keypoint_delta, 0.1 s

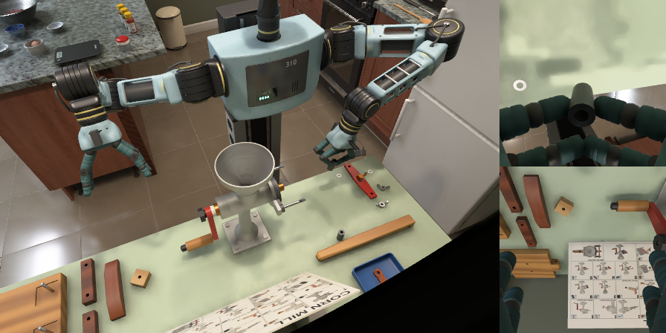R -329 540 444, 19 87 -46, 93 0 37, 112, tips 19 -66 131, 19 66 131, -19 66 131, -19 -66 131. L 205 738 642, -31 94 -11, -88 -33 -35, 14, tips 19 14 109, 19 -15 109, -19 -5 108, -19 7 109. Base. Camera 832, -4 76 65, 100 5 0

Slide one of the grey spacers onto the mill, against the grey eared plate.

R501500500499499500499500500t500500500i500500500m500500500r500500500 L506494505425429470391437456t500498499i500504498m500503498r500497498 B500500500
